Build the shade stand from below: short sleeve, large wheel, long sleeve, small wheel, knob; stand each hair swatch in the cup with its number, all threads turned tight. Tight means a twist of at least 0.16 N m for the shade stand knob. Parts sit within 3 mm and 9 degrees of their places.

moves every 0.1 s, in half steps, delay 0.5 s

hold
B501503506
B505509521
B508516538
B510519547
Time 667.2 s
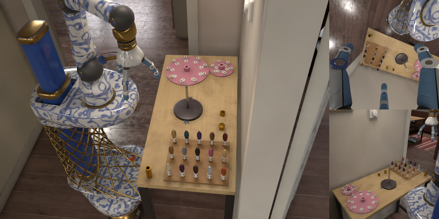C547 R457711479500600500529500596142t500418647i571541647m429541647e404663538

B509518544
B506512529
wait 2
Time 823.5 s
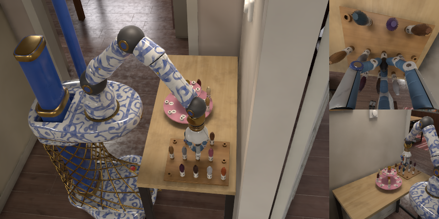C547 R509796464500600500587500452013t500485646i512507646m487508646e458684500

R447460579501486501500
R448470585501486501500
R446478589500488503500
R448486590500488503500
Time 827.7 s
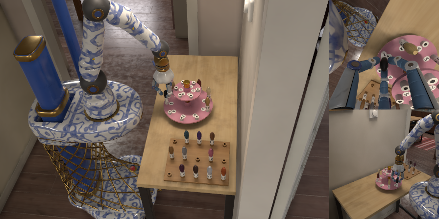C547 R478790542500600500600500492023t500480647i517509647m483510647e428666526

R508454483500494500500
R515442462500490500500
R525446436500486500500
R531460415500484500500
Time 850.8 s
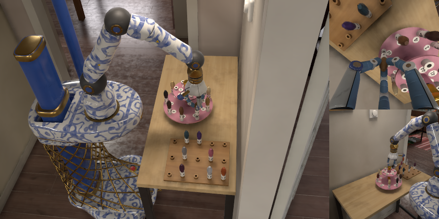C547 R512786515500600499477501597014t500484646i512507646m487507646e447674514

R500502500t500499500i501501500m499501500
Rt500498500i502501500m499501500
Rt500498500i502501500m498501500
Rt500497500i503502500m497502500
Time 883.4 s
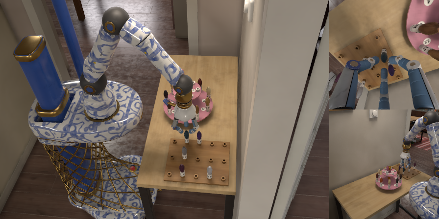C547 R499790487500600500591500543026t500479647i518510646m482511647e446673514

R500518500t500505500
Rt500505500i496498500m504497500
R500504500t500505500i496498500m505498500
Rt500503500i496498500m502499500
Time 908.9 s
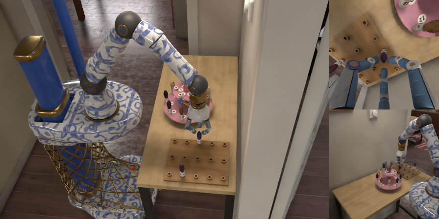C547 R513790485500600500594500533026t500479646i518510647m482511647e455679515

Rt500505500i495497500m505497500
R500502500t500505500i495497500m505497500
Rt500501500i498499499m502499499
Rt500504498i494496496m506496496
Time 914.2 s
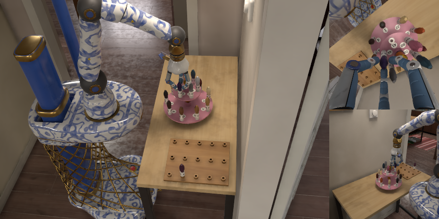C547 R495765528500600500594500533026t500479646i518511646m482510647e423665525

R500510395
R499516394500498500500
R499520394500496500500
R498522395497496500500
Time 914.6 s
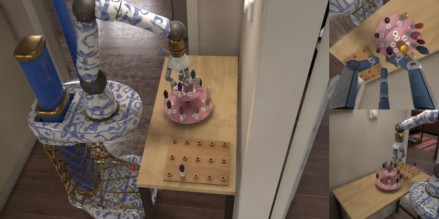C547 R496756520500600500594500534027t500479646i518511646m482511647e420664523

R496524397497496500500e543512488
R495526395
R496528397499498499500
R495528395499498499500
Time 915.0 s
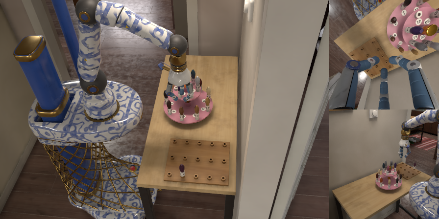C547 R496757499500600501593500536027t500479646i518511646m482511647e424665520

R493530397499496499500
R494534400
R493546413497498500500
R492560431497498500500
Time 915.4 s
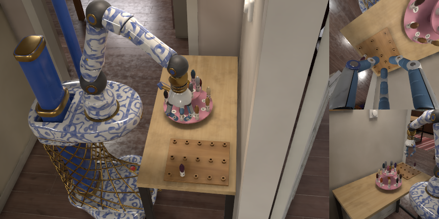C547 R495762477499600501592500539027t500479646i518511646m482511647e433668517

R494572456499498499500
R496578480499498499500
R498568496
R499548501
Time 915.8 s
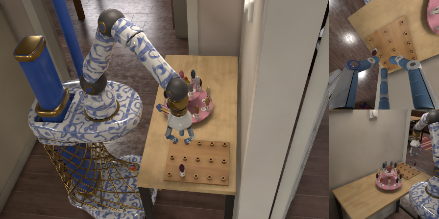C547 R494769455500600501591500540027t500479646i518511646m482511647e444673509

R499526501500498500500
hold
R501502501
hold
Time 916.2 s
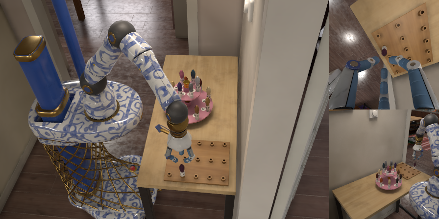C547 R493783445500600500591500542027t500479646i518511646m482511647e452679501

hold
hold
R500508500
R500520503
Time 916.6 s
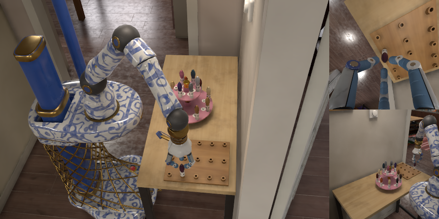C547 R493790444500600500590500543027t500479646i518511646m482511647e454682499

R500530503
R500534503t500502500i498499500m502499500
R500528500t500504500i496498500m504498500e515512498
R500518500t500504500m504498500
R500508500t500504500i496498500m504497500
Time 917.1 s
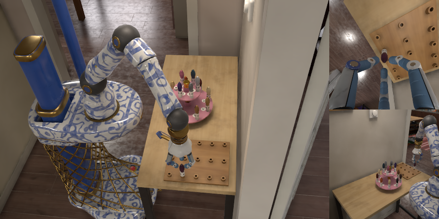C547 R493791445500600500590500543027t500479646i518511646m482511647e454682499

Rt500504500i496497500m504497500
Rt500504500i496497500m505497500
Rt500501500i498499499m503499499
Rt500504497i494497496m507496496
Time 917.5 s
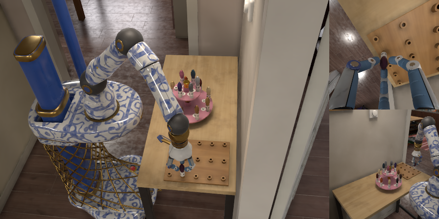C547 R493797445500600500590500543023t500481646i517510646m483510647e457684498

Rt500508496i490494494m510494494
R500498500t500509496i489494494m511494494
R500488500
R500474503m510494494
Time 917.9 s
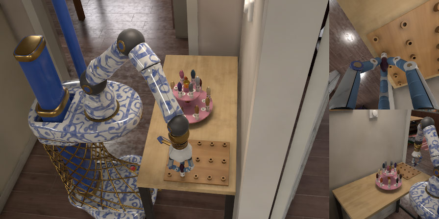C547 R493798445500600500590500543016t500484647i514508647m486508648e458685498

R498454517
R496440537
R494430560
R491430575
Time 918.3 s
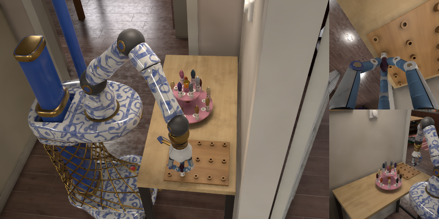C547 R493798445500600500590500543014t500485646i513507646m487507647e458685498

R490432585
R492434590
R492438592
R491444594
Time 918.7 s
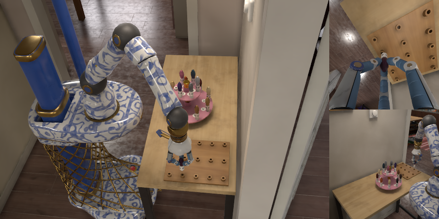C547 R493789449500600500590500543014t500485646i513508646m487507646e453680502

R491448597
R494448599
R495452601
R494456602
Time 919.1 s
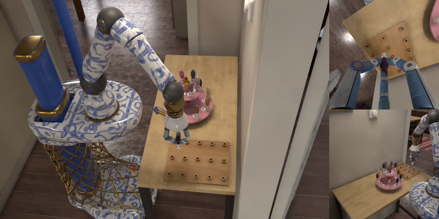C547 R491775466500600500590500543014t500485646i513508646m487507646e440670513

R495460604
R495462606
R498466609
R500470608
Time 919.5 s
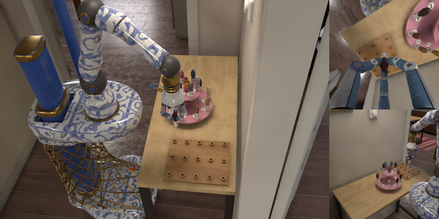C547 R489764486500600499590500543014t500485646i513508646m487507646e424665519

R504474609503500500500
R505480607
R510494593
R513510572
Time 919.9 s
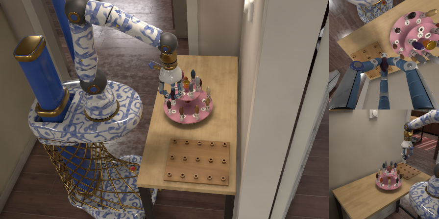C547 R488755507500600499590501543014t500485646i513508646m487507646e413664520

R514536545
R509556519
R503552506
R501536501
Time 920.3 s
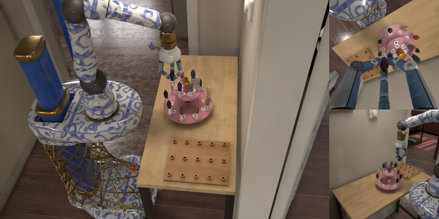C547 R488750529500600499590500543014t500485646i513508646m487507646e411663522

R500518500
hold
hold
R500500500
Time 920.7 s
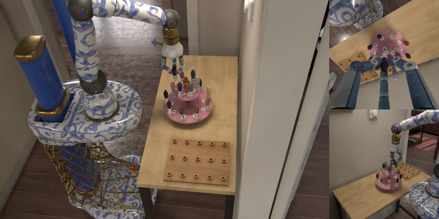C547 R490756540500600499590501543014t500485646i513508646m487507646e417664525

hold
hold
R499506499
R500512497
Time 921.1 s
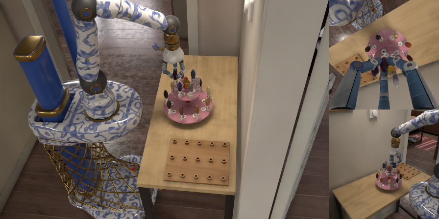C547 R491761540500600500590500543014t500485646i513508646m487507646e419664525

R500516497
R500518500
R500520500
R500518500t500506497i492496496m508495496
R499512499t500502499i497499499m503498499
R500506500t500499500i501500500m499500500
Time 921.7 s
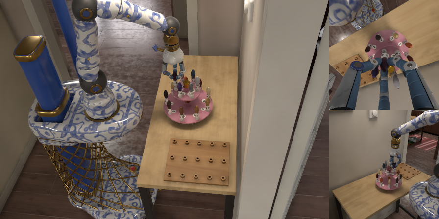C547 R490763540500600500590500543014t500485646i513508646m487507646e419664525

Rt500499500i501501500m499501500
Rt500498500i502501500m499501500
Rt500498500i502501500m498501500
Rt500496500i503502500m497502500
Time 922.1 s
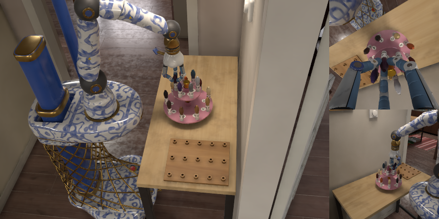C547 R491767540500600500590500543014t500485646i513508646m487507646e421665526

Rm496502500
Ri502501500
Rm499500500
R500494500t500495500i504502500m496503500
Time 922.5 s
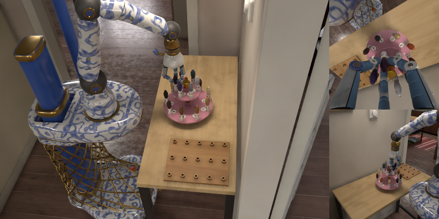C547 R491768540500600500590500543018t500483646i515509646m485508647e422665526

R500484500i504502500
R503468503500502500500
R508450510500506500500i502501500
R517444523500510500500
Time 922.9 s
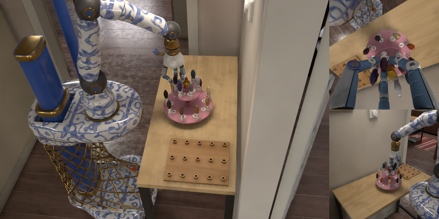C547 R491768540500600500590500543025t500480647i517510646m482510647e422665526

R530448538500510500500
R533462541500508500500
R529476534501508501500
R517498520501506501500
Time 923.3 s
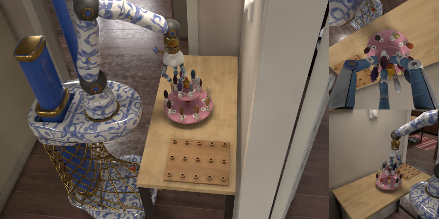C547 R491764540500600500591500542034t500475647i521512647m479513647e420664526

R509522508500506500500
R503532503
R500528500
R500518500
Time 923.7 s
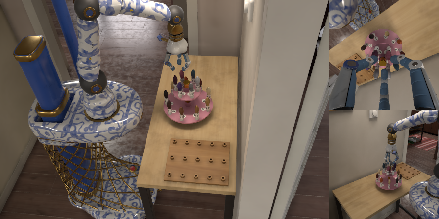C547 R496754546500600500593500536035t500475647i522513647m478513647e422665527

hold
R500502500
hold
hold
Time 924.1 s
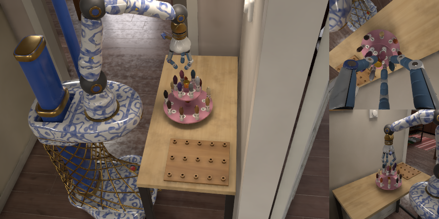C547 R498756549499600500595501532035t500475647i522513647m478513647e426666529

R500510500
R499522499
R499530499
R500532500t500503500i498499500m503498500
R500528500t500505500i496498500m505497500
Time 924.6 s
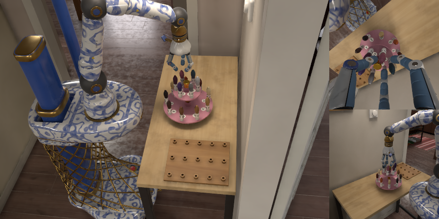C547 R498759549500600500595500532035t500475647i522513647m478513647e426666529

R500520500t500505500m505497500
Rt500505500i496497500m505497499
Rt500505500i496497500m505497499
Rt500505500i496497500m505497500
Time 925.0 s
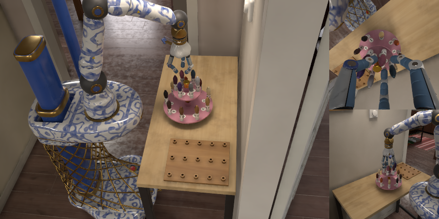C547 R498763549500600500595500532035t500475647i522513647m478513647e428666530

Rt500500499i496498500m500499500
Rt500499500i495498500m499500500
Ri495498500
Ri495497500
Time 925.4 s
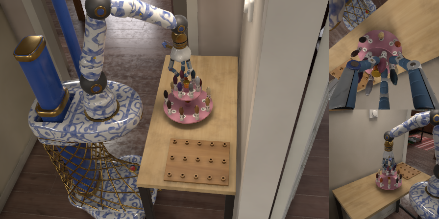C547 R498767549500600500595500532024t500480647i518511647m483510647e429667530

Ri495497500
Ri495497500
Rt500502499i498499499m503498499
Rt500506498i495497496m507496497
